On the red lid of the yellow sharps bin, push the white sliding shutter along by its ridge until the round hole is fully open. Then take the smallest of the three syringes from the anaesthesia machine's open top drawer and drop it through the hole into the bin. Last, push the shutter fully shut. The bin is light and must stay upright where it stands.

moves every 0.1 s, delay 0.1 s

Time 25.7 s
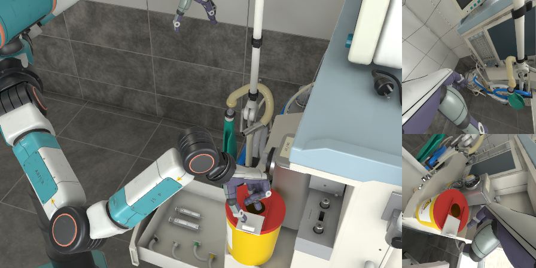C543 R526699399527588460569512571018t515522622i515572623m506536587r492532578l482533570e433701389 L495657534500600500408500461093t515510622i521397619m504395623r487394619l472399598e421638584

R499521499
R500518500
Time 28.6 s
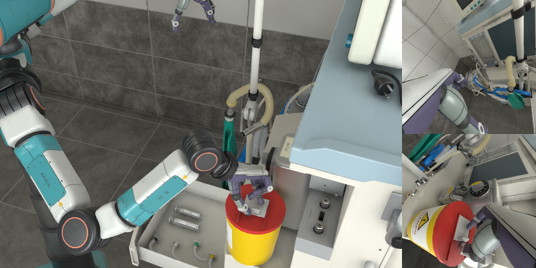C543 R530708412530587460570508571016t515522622i515569623m506536587r492532578l482533570e437707394 L494657534500600500408500461093t515510622i521397619m504395623r487394619l472399598e421638584

R501507502
R501505501
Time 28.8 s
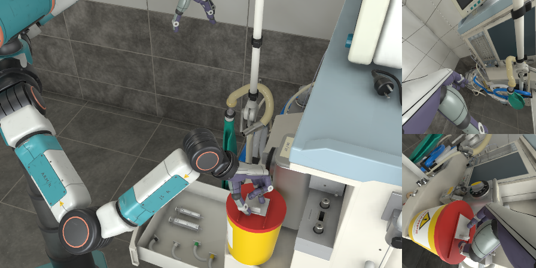C543 R530707412530587460570509571020t515522622i515576623m506536587r492532578l482533570e437706394 L494657535500600500408500461093t515510622i521397619m504395623r487394619l472399598e421638584

R501503501i504510500
R500499501i504506500
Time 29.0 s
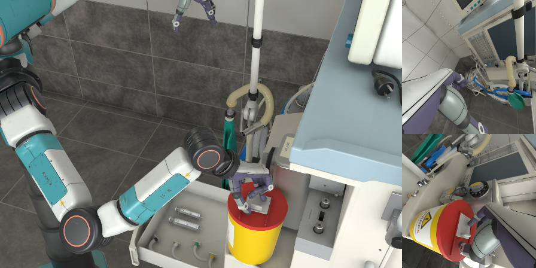C543 R530707413529587460570510571023t515522622i516582623m506536587r492532578l482533570e438705394 L495657535500600500408500461093t515510622i521397619m504395623r487394619l472399598e421638584

R500494501i503502500
R500488500i500495500
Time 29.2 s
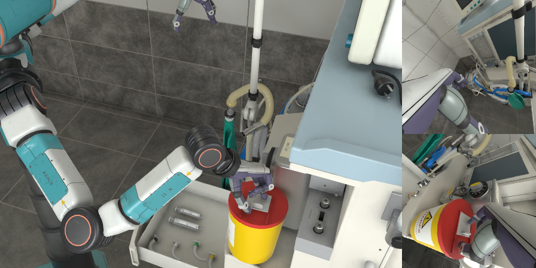C543 R530706413527588460569511571025t515522622i519586623m506536587r492532578l482533570e438704394 L495657534500600500408500461093t515510622i521397619m504395623r487394619l472399598e421638584

R499482499i497489500
R499481500i497489500
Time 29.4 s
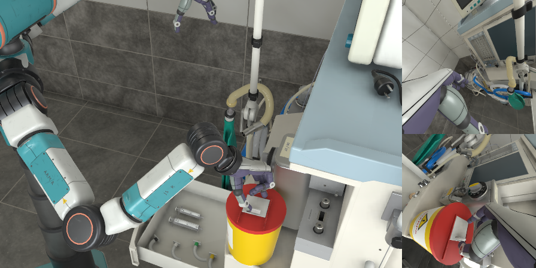C543 R530703413527588460569511571023t515521622i518583623m506536587r492532578l482533570e440702393 L495657534500600500408500461093t515510622i521397619m504395623r487394619l472399598e421638584

R499486500i497492500
R500490500
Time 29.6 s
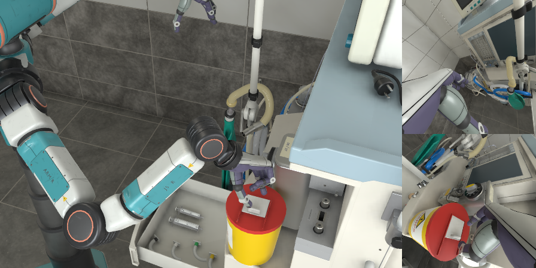C543 R530699413527588460569512571020t515521622i516575623m506536587r492532578l482533570e441700393 L495657534500600500408500461093t515510622i521397619m504395623r487394619l472399598e421638584

R500494500
hold
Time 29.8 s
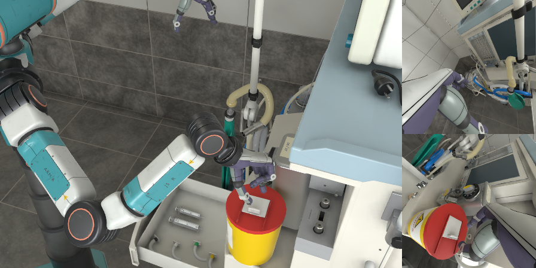C543 R530698413527588460569512571018t515522622i515573623m506536587r492532578l482533570e441699393 L495657534500600500408500461093t515510622i521397619m504395623r487394619l472399598e421638584

hold
hold
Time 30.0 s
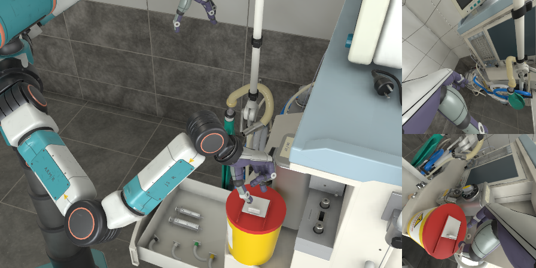C543 R530697413527588460569512571018t515522622i515573623m506536587r492532578l482533570e441699393 L495657534500600500408500461093t515510622i521397619m504395623r487394619l472399598e421638584

R493494499t499497500i500503500
R485487499t499493500i500507500
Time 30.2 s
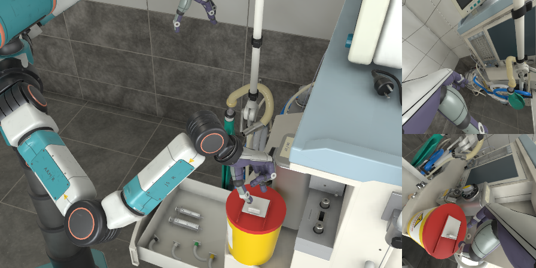C543 R529696413527588460569512571019t515521622i515573623m506536587r492532578l482533570e441698393 L495657534500600500408500461093t515510622i521397619m504395623r487394619l472399598e421638584

R479481498t500490500i500510500
R475478497t500489500i500511499
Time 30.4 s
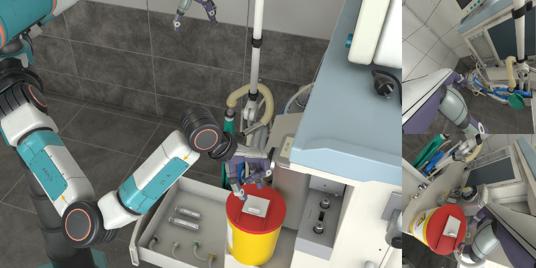C543 R525692412527588460569511571027t515516622i515579623m506536587r492532578l482533570e439698391 L495657534500600500408500461093t515510622i521397619m504395623r487394619l472399598e421638584

R475478496t500489500i500511499
R478481497t500488500i500511498
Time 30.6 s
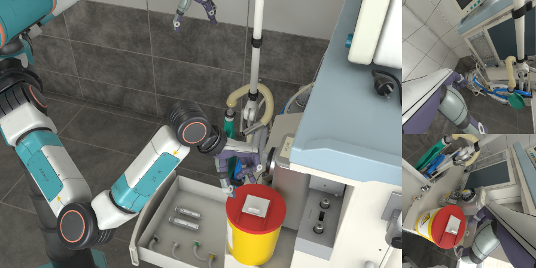C543 R519687411527587460569511571037t515509622i515586623m506536587r492532578l482533570e438697390 L495657534500600500408500461093t515510622i521397619m504395623r487394619l472399598e421638584

R483485498t500491500i500509498e495494494
R487489499e493490492
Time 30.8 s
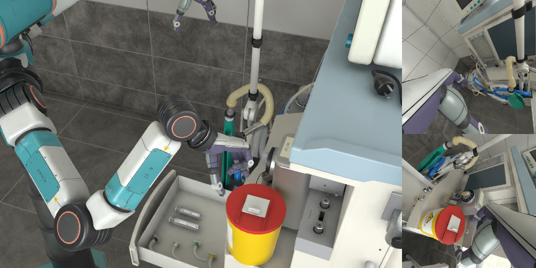C543 R515684411527587460569511571047t515503622i515592622m506536587r492532578l482533570e437696388 L495657534500600500408500461093t515510622i521397619m504395623r487394619l472399598e421638584

R493494499e495492494
Rt500499500e499496498
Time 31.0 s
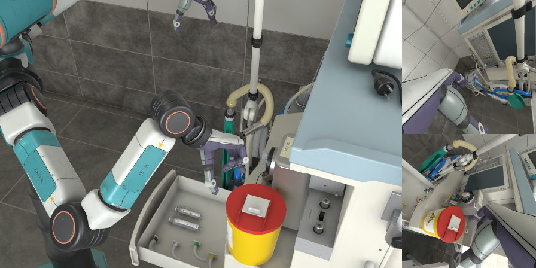C543 R514682411527587460569511571050t515501622i515594621m506536587r492532578l482533570e435694387 L495657534500600500408500461093t515510622i521397619m504395623r487394619l472399598e421638584

R500500500
hold
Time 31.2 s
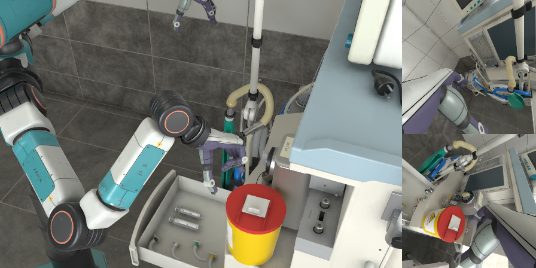C543 R514683411527588460569512571050t515501622i515594621m506536587r492532578l482533570e435694387 L495657534500600500408500461093t515510622i521397619m504395623r487394619l472399598e421638584

hold
hold
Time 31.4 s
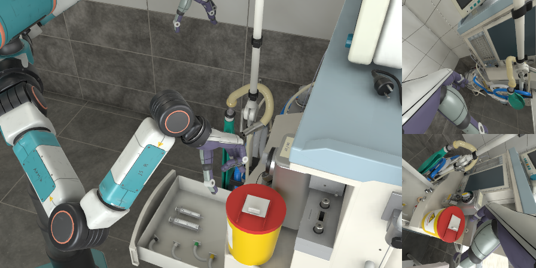C543 R514682411527588460569512571050t515501622i515594621m506536587r492532578l482533570e435694387 L495657534500600500408500461093t515510622i521397619m504395623r487394619l472399598e421638584

hold
hold
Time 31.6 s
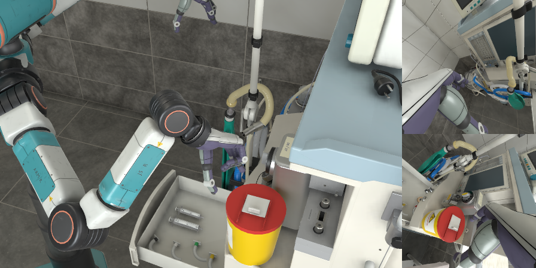C543 R514683411527588460569512571050t515501622i515594621m506536587r492532578l482533570e435694387 L495657534500600500408500461093t515510622i521397619m504395623r487394619l472399598e421638584

hold
hold
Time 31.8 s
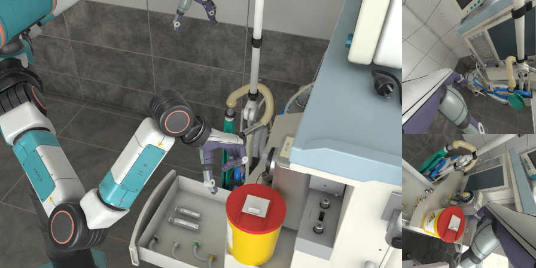C543 R514683411527588460569512571050t515501622i515594621m506536587r492532578l482533570e435694387 L495657534500600500408500461093t515510622i521397619m504395623r487394619l472399598e421638584

hold
hold
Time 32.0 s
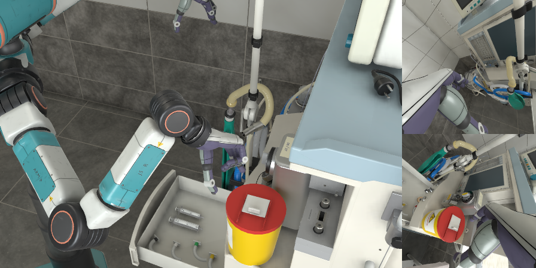C543 R514683411527588460569512571050t515501622i515594621m506536587r492532578l482533570e435694387 L495657534500600500408500461093t515510622i521397619m504395623r487394619l472399598e421638584

done
